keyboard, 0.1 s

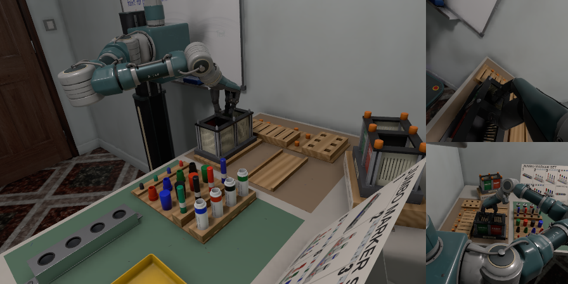R 11 346 875, 0 100 2, 70 -1 71, 25, tips 15 26 125, 24 65 126, 6 66 126, -10 43 56, -22 41 51. Base. Camera 490, -4 46 89, 100 8 0

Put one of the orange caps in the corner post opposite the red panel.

> d17 r8 w1 e1 z2 ring 0 -1 1 little 0 0 1
